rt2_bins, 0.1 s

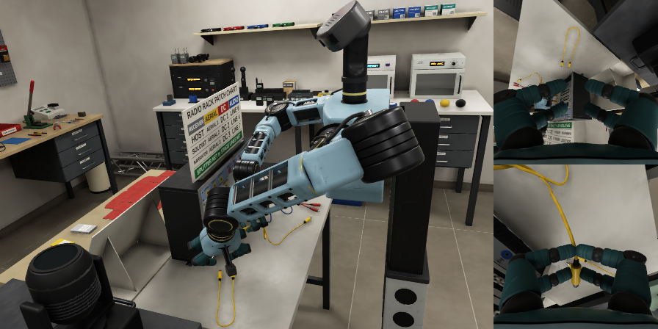R 372 20 926, 1 2 -100, -84 54 0, 0, tips 19 -6 107, 19 7 108, -19 12 108, -19 -12 108. L 315 364 1086, 34 -43 -84, 79 61 0, 21, tips 19 18 109, 19 -19 109, -19 -19 109, -19 19 109. Base. Camera -38 997 1607, 35 -85 -38, -93 -35 -8

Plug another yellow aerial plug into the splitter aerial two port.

0 135 121 142 129 128 90 255 128 128 128 128 128 128 128 128 128 128 128 128 128 128 128 128 128 128 208 128 128 128 128 128 128 128 128 128 128 128 128 128 128 128
